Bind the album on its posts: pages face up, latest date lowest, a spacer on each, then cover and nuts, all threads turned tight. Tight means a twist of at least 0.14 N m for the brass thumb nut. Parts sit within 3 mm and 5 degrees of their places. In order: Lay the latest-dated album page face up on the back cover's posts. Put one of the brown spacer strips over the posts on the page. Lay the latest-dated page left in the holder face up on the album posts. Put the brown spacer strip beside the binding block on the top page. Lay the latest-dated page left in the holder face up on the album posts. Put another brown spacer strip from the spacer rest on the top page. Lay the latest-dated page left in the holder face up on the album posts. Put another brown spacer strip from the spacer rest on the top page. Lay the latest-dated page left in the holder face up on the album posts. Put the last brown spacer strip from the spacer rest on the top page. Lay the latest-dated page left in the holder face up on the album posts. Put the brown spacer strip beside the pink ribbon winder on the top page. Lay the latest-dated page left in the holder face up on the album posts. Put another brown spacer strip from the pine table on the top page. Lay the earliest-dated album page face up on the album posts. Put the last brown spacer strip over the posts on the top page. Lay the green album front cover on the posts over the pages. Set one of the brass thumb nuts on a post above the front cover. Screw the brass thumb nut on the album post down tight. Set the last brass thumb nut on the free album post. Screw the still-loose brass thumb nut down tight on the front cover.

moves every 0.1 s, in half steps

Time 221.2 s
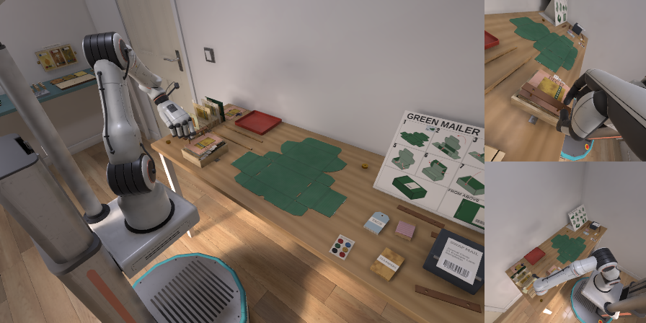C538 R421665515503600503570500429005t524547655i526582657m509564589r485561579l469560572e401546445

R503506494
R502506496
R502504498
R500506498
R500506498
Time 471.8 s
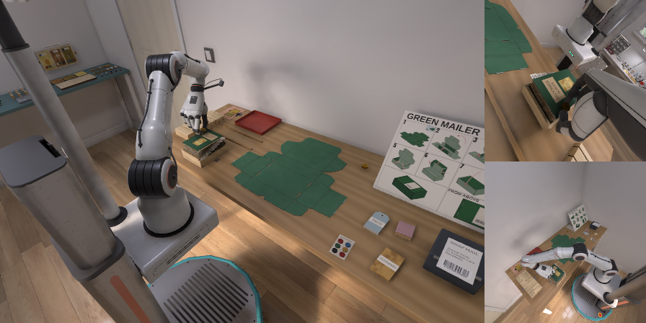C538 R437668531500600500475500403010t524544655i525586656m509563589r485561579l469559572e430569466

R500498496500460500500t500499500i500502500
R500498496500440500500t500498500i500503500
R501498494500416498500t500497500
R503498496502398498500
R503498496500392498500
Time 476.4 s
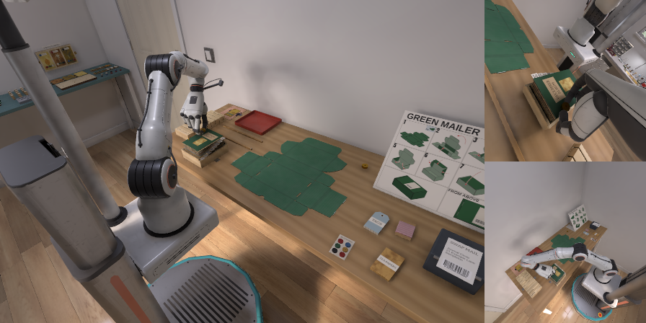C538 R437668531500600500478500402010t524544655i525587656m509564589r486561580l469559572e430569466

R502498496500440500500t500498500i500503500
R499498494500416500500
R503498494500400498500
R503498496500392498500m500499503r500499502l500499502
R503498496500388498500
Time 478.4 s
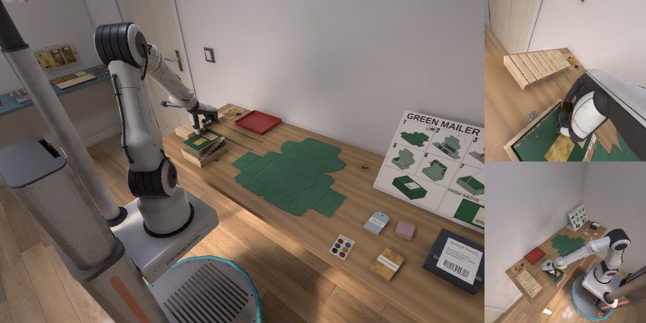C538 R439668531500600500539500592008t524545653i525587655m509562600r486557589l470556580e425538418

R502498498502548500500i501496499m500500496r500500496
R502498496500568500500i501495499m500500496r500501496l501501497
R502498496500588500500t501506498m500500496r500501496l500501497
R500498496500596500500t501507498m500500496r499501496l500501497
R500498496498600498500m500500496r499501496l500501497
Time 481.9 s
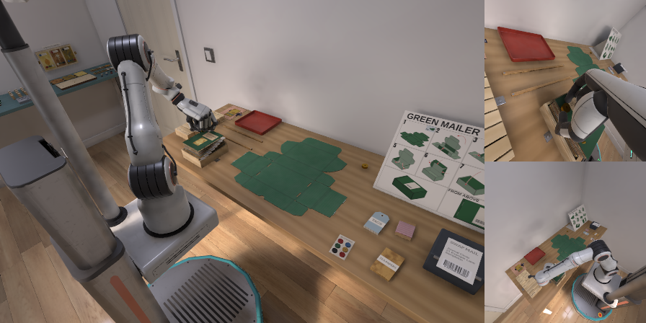C538 R438668531500600500600500490015t525541656i525590656m509564591r486560581l468559573e417549444

R502498498502396498500
R502500496502396500500t498501499
R503500494500400500500
R503500492500404500500t494502499m500499504r500499504l501499503
R503502490502414500500t493507499i500495501m500498515r500498513l502497512
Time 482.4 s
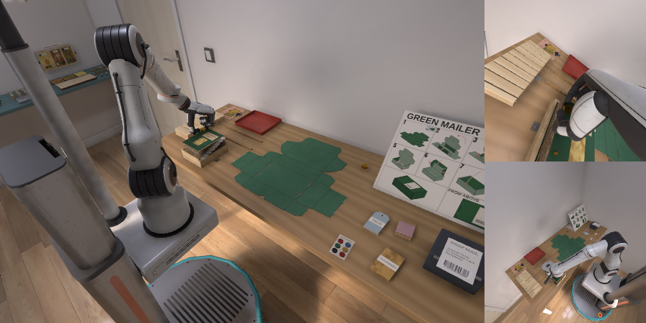C538 R438668532501600499567501574013t527543655i525590656m509563593r486559583l469558575e421539424

R505504489502428502500t493511500i501491501
R502500498502448502500t500504498i501498499m500500508r500499506l501499506
R502500500502476502500t501507496i501496497m500501497r500501497l500501497
Rt501510494i502492494m500500495r500500496l501500496
Ri501492496m500500495r500500496l501501496
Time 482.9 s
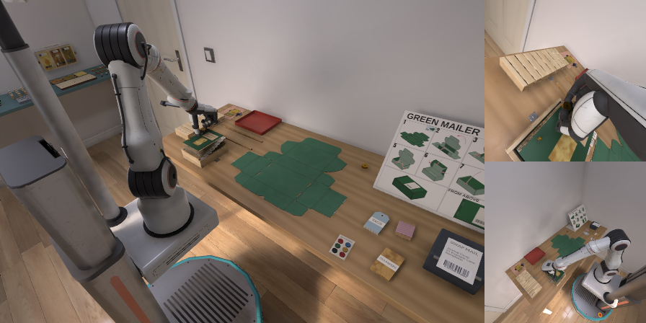C538 R439669531500600500542500591006t525547653i526586655m509562600r486558589l470556581e424538419

Rt500511496i501490496m500500496r499500496l501501497
Rm500500496r499500496l500501497
R502496498500500500500m500500496r500501496l500501497
Rm500500496r500501496l500501497
Rm500500496r500501496l500501497
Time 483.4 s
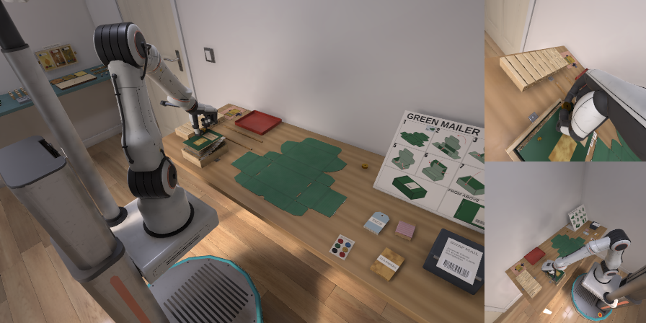C538 R439668531500600500542500591006t525547654i525586655m509562594r486558583l470558576e424538418

Rm500500496r500501496l500501497
R502498498500510500500
R502498498500528500500m500502498r499502498l500501498
R502498498500550500500
R502498498500568500500
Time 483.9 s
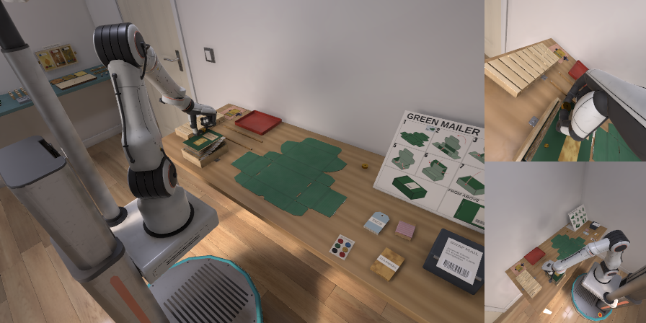C538 R439669531500600500565500576007t525547654i525586655m509564590r485560580l469560572e423538420

R502498496500578500500
R502498496500582500500
R502498496500582500500
R502498496498582500500
R502498496498582500500
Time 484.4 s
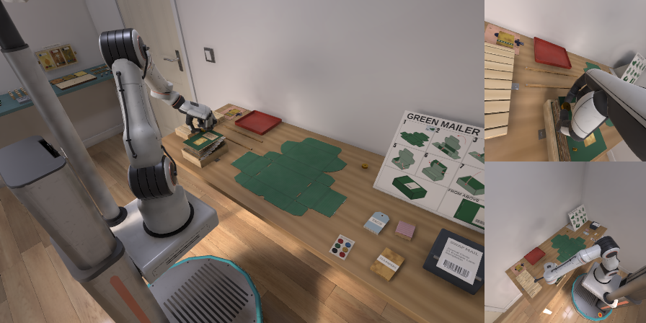C538 R438668531500600501599500510007t524546654i525585655m509564590r485560580l469560572e418543434

R500500496498584500500
R500500496498582500500
R498500496498582502500
R498500496498576502500
R498500496498564502500
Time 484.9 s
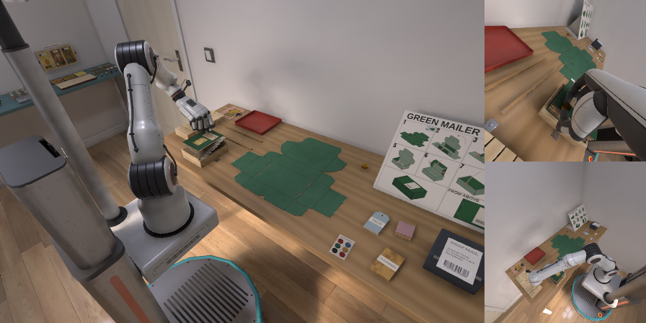C538 R438668530501600501580500440007t524547654i525585655m509564590r485560580l469560572e417555452

R500500496498544502500
R500498496
hold
R500498496500500502500
hold
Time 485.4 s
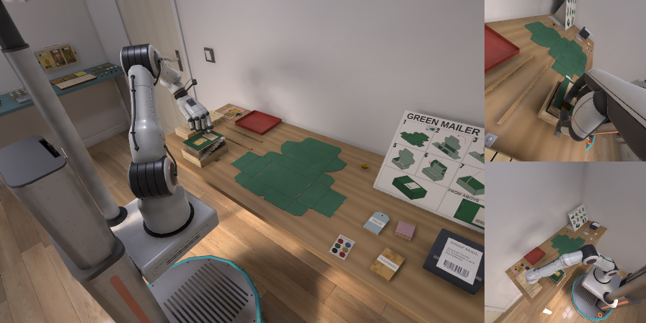C538 R437669530500600500571500430007t524547654i525585655m509564590r485560580l469560572e418558456

Rt501506498i501495498
R502496496t500501500i500499500
R502496496500494500500t500499500i500501500
R502496496500486500500t500499499i500502499
R502496496500474500500t500499499i500502499
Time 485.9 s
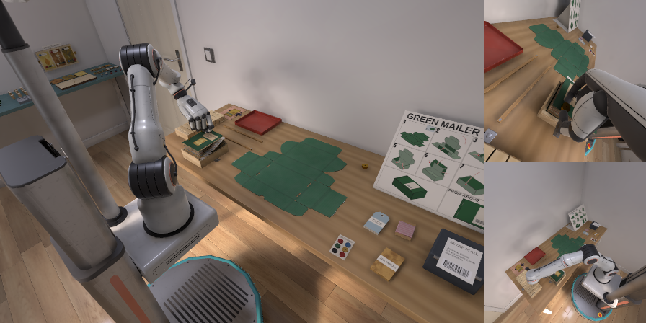C538 R438668530500600500576500435011t524544655i525587655m509564590r485560580l469560572e418557455

R502498496500458500500t500499499i500502500
R502498496500440500500
R504498498502424500500
R504498498502412500500
R504498498502406500500
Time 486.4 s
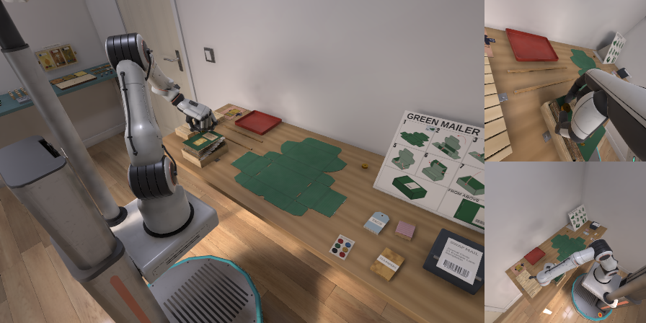C538 R438669530500600500600500496013t525542654i525589655m509564590r485560580l469560572e417548442

R502498498502408500500r501500500l499500500
R502498500502408500500
R502498500502406500500
R502498498502406500500t499501500
R500498498502414500500i500497502m500498516r499497514l503496512
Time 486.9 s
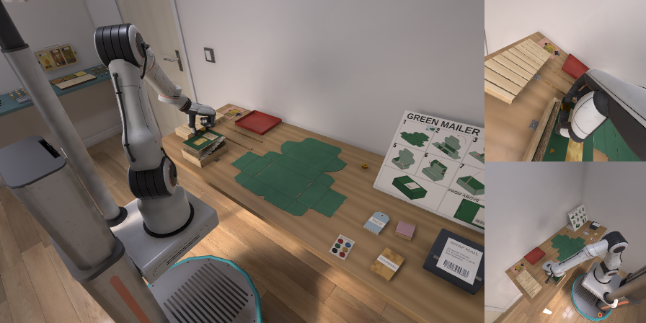C538 R439668531500600499567500574012t524543654i525589655m509564590r486560580l468559573e422539423

R500498500502430502500i501492502
R500498500502450502500t501505499i500498499m500499511r500498510l502498509
Rt502510497i501495496m500501498r500501498l500501499
R500500498502494500500t501514495i501492494m500500495r500500496l501500496
Rm500500495r500500496l501501496
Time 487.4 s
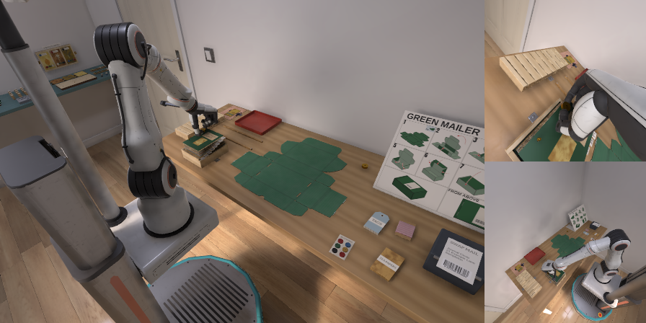C538 R439668531501600500542500591007t525546653i525586655m509562600r486557589l470556581e424538419

R502498500i502490496m500500496r500500496l501501497
Rm500500496r500501496l501501497
Rm500500496r500501496l500501497
Rt500511496m500500496r500501496l500501497
Rm500500496r500501496l500501497
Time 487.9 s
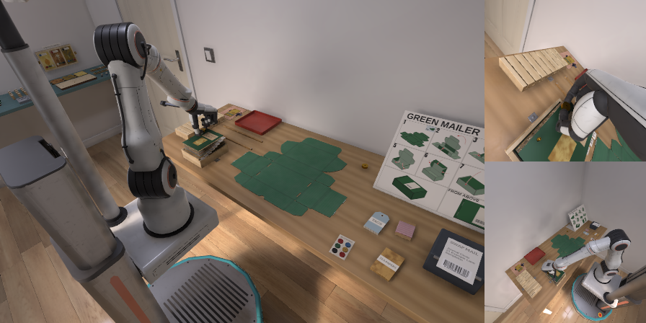C538 R439668531500600500542499591006t525546654i526586655m509562594r486558583l470558576e424538418

Rm500500496r500501496l500501497
hold
R502498498500508502500m500501497r499502498l500501498
R502500498500528502500
R502500498500550500500
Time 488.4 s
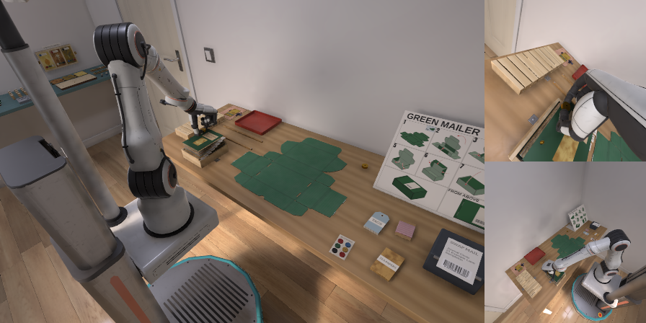C538 R439668531499600501555500584006t524547654i526585655m509563589r486560580l469560572e424538419

R502498496500568500500
R502498496500578500500
R502498496498582498500
R500498496498584498500
R498498498498584500500
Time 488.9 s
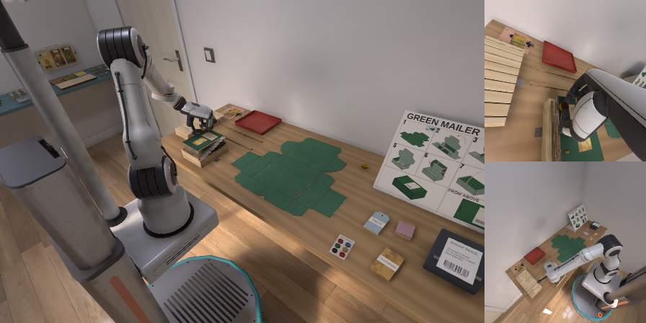C538 R439668530500600502597499525005t520547654i526583654m509563589r486560580l469560572e419542430

R498498500498582500500t506512495i501493497m500501500r500501499
R498498502498582500500
R502500500500490500500
R504502500t506510498i501492498
hold
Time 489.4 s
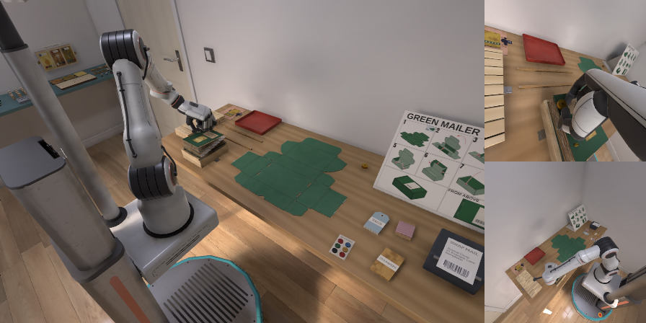C538 R439668529500600502600500506000t523552652i526581654m509564589r486561579l469560572e417544436

Ri501492497
Rt504509498i502491497
hold
Rt503507498i501493497
R499504510496498500500t501502499i500497499
R498504516494496501500t500499500i500500499
R498504516496484500500t501499500i500501500
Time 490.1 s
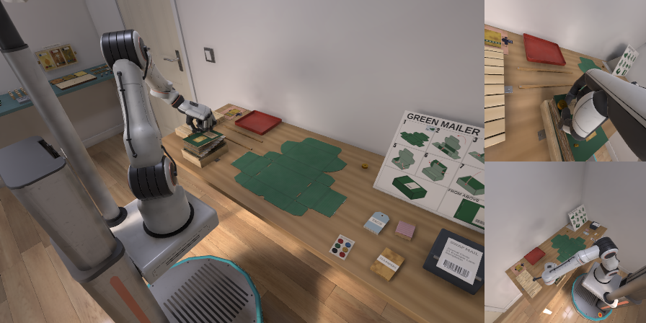C538 R439668529500600500600500507000t521552652i526583656m509564589r486561579l469560572e417545437

R499504512498468502500t502498500i500501499
R499504510498450502500t503498500i500501499
R499504506498436500500t504495501i500503499m500499502r500499501l500499501
R500504504500438500500t505492503i499506501m500499508r500498506l501498505
R500502502500448500500t506492503i499507501m500499508r500498505l500498504
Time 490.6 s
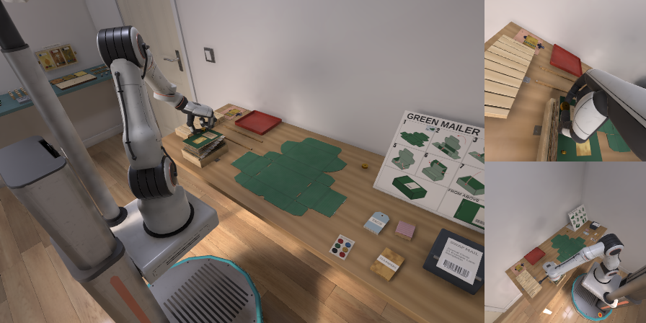C538 R438669531500600499587501550011t521543654i525588655m509563592r486559581l469558574e420541428

R502498500500470500500t505495502i499507502m500500509r500498509l501498508
R502500498502488500500t504497501m499500508l500499505
Rm499499507r500500505l500500504
Rt501499500i499502501r500500503l500500502
Rt499501500i499502501m500500502r500499504l501499504
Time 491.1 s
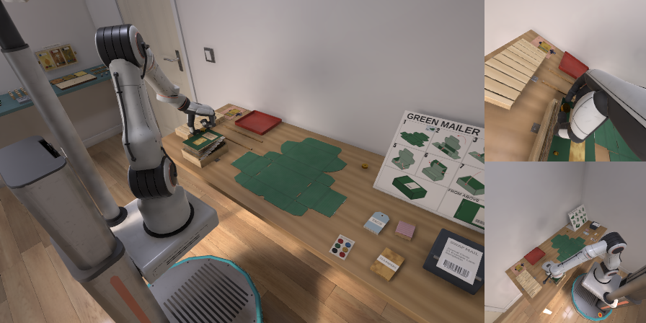C538 R439668532500600500578500562018t527538655i524594656m508562604r486558591l469557582e421540425

Rt498506499i500498500m501500500r500499502l501499502
Rt498510497i501494498m500500496r500501497l501500498
Rt500513496i502490496r500500496
Ri501491497m500500495r500500496l501501496
Rt500509497i500495499m500500495r500500496l501501497
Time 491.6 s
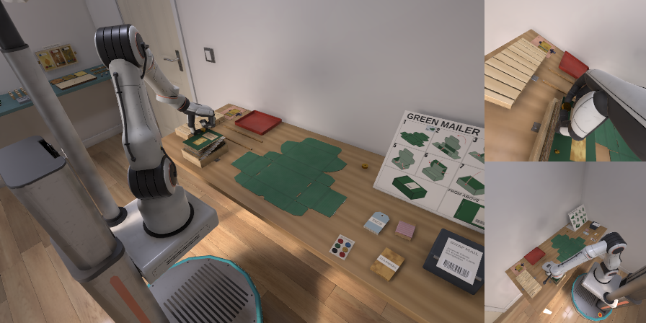C538 R438669531500600500579500562008t525545653i526586653m509561600r486557589l470556581e421540425

R504498500t499495501i499504503m500500505r500500505l500499504
R506498497t499498500i499502502m500500505r500500504l500499504
R507498495t499501499i500499500m500501501r499501500l500500501
Rt500510497i501491497m500500496r500500496l501501496
Rt502517493i503485493m500500495r500500496
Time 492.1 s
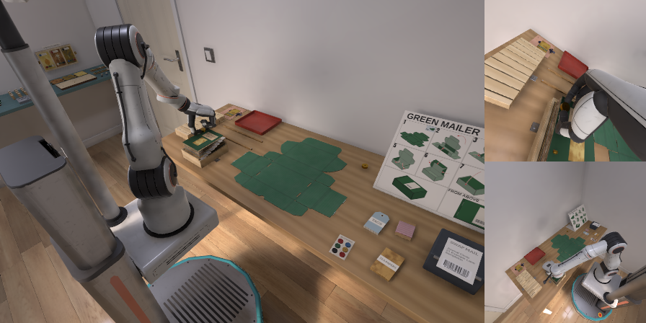C538 R439669531500600500579500562009t524544653i525586654m509562600r486558589l470557581e421539425

Rm500500496r500501496l501501497
Rt502519493i503485494m500500496r500501496l500501497
Rm500500496r500501496l500501497
Rm500500496r500501496l500501497
Rm500501496r499501496l500501497
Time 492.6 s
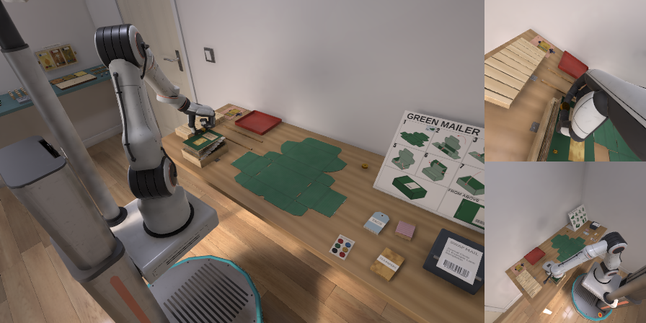C538 R439669531500600500579500562006t524545654i527584655m509562593r486558583l470558576e421539425

Rm500501497l500501497
Rt503518492m500501497r499501498
hold
Rm500501499r500502499l500500499
hold
R502498498498502500500
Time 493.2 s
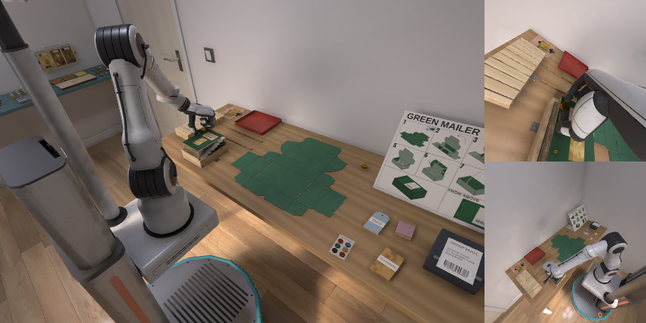C538 R439669531500600500579500562007t524545654i527584655m509563589r486561580l469559572e421539424

R502498500498508500500
R500498500500514500500
R500498500500520502500
R500498500500526502500
R498498502500528500500
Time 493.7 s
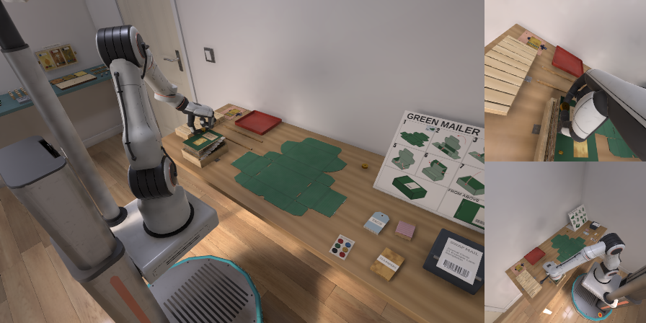C538 R439669531500600500588500547007t522545654i527584655m509563589r486561580l468559572e420540427

R498498502500528500500
R500498502500528500500
R500498504500528500500t508518492r500501499
R499498506500528500500
R502500498500496500500
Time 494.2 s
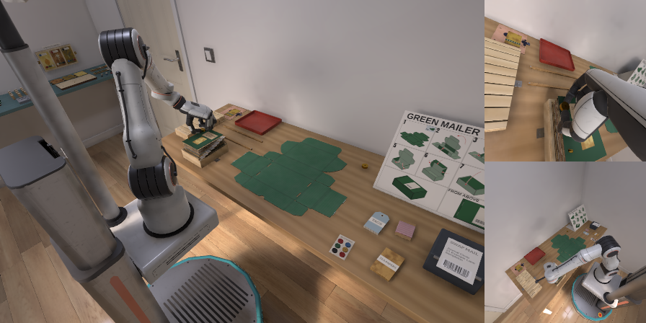C538 R438669531500600500596500526006t521546653i527583655m509563589r486561579l468559572e418543433

hold
hold
hold
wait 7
R502498498
hold
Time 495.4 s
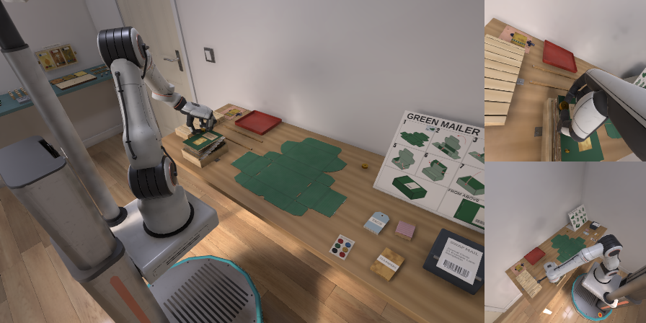C538 R439669530500600500594500533006t523546653i527583655m509563589r486561579l468559572e419542431

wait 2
Rt506515494i502488494
R500498504t503507498i501494498
R499496506t500499500i499500500
R499496508i500501500
Rt501499499i500501499
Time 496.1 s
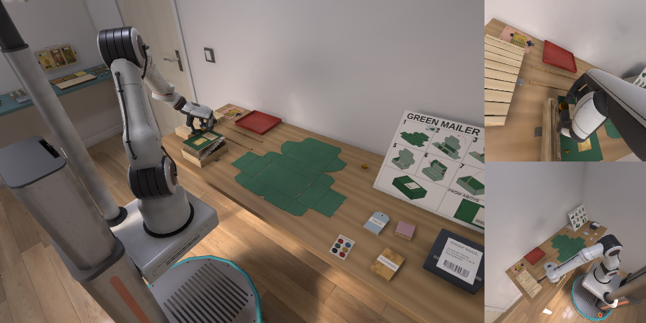C538 R439669530500600500594500533009t522544654i526584655m509563589r486561579l468559572e419542431

Rt501499499i500502499
Rt502498500i500503500
Rt501498500i499504500
Rt501498500i500502500
hold
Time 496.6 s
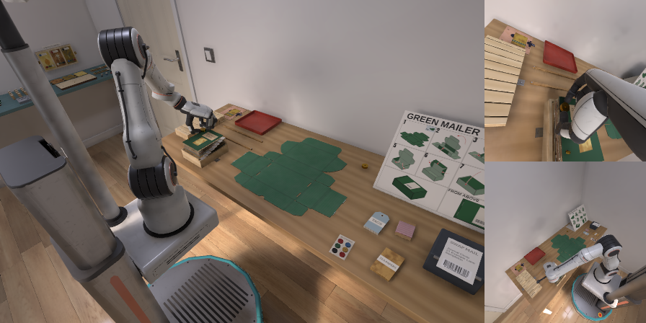C538 R439668531500600500594500533015t524540653i526588655m509563589r486561579l468559572e419542431

hold
Rt500501500i499502501m500499505r500499502l500499502
Rm500499508r500497509l501497508
Rt501501501i499503501m500500508r500498506l501498505
Ri499502501m500500508
Rm500499506r500500503l501500502
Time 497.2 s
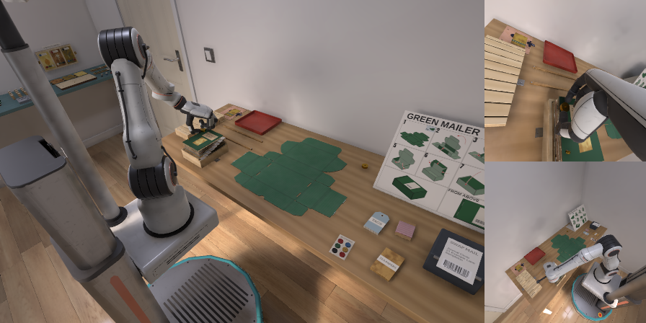C538 R439668531500600500594500533014t524541654i525591656m509562600r486559586l469557578e419542431

R501500494
R501500492
R501500492r500499502l500500502
Rr500499502
Ri500501501l500499502
hold
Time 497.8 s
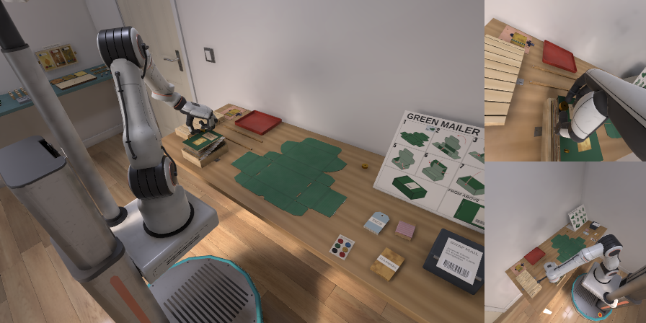C538 R439668530500600500594500533014t525541654i525591656m509561602r486558591l469555582e419542430

hold
R500490498t500498500i499504501m500500501r500500501l501500501
R500480498500494500500m500500502r500499502
R498470502500480500500l501500502
R498466502500464500500i500500499m500500502r500500502
R497464504500452500500
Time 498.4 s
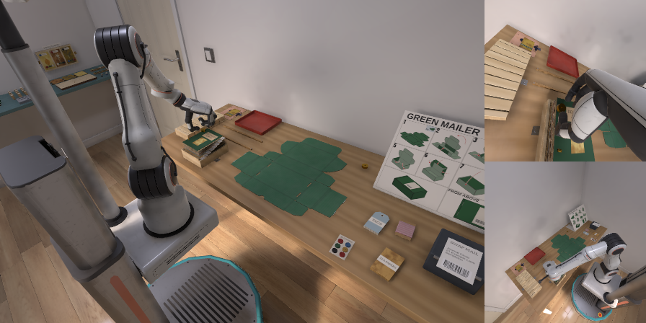C538 R438663530500600500589500546018t524539654i524595657m509561605r486557593l470555584e420539425

R496466502500448500500i500499500
R496472502500456502500
R496480502500468502500
R500488500502482500500
hold
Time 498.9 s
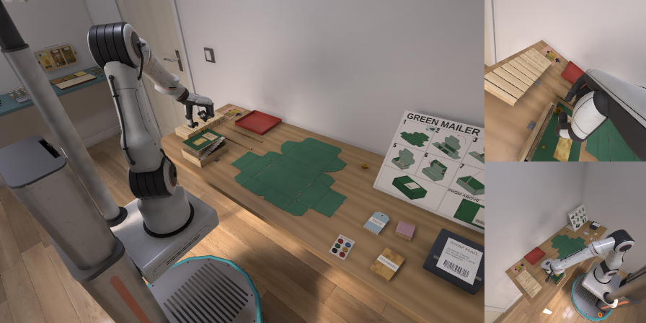C538 R437657532500600500567500574018t524539654i524594657m509561605r486557594l470555584e422537415

hold
hold
Rt500499502i500502503m500501502
Rt500491511i499513514m499502516
Rt500476521i502532521m498513544
Rt501458519i507545516m498553565
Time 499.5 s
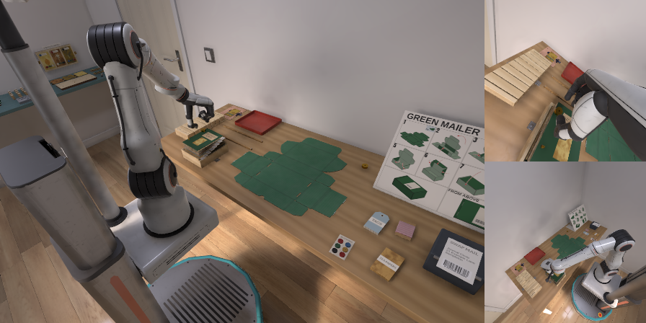C538 R437657531500600500567500574037t525529667i523611672m508563626r486557594l470555584e422537415

Rt500459510i506535506m501582553
Rt497470500i507519498m502571525
R500498498i505506498m502533502
Rm501512499
hold
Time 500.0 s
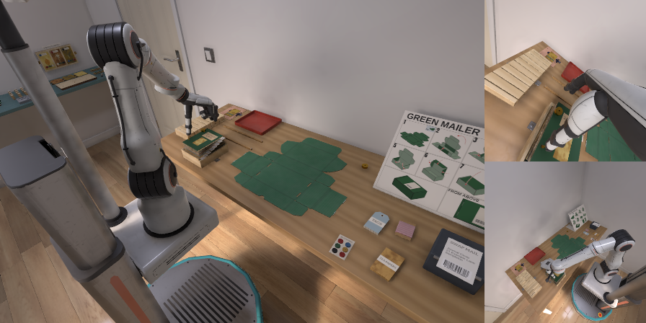C538 R437657531500600500567500574136t522485675i533643679m509645677r486557594l470555584e422537415

Rt499506501i500498499m500494500
Rt499512501i500493499m500488500
Rt500516501i500491499m500488500
Rt500513500i500490499m500489500
Rt500512500i500488500m500488500
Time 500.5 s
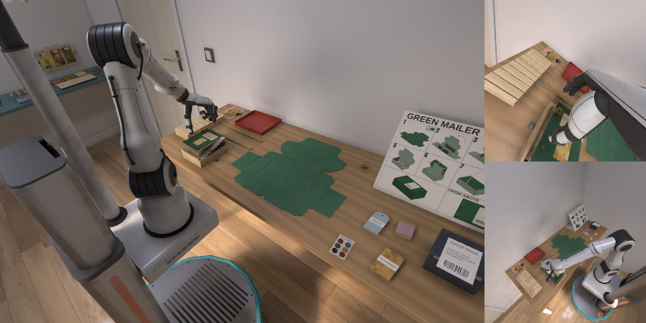C538 R437657531500600500567500574112t522501677i533633678m509634678r486557594l470555584e422537415

Rt500513500i500487500m500488500
Rt500513500i500487500m500488500
Rt500511500i500488500m500488500
Rt500510500i500488500m500488500
Rt500510500i500488500m500488500
